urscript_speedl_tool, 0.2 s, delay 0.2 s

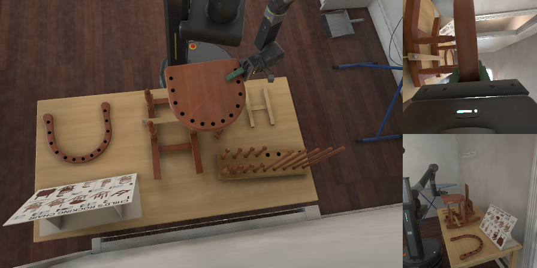R 181 1008 556, -84 4 -54, -3 -100 -2, 32. Base. Camera 1303, 7 95 31, 100 -7 0

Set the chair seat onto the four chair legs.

speedl(in_tool([-0.065, -0.023, 0.221, 0.00, 0.00, 0.00]), a=5)
rq_move(254)
set_base([0.000, 0.000, 0.00])
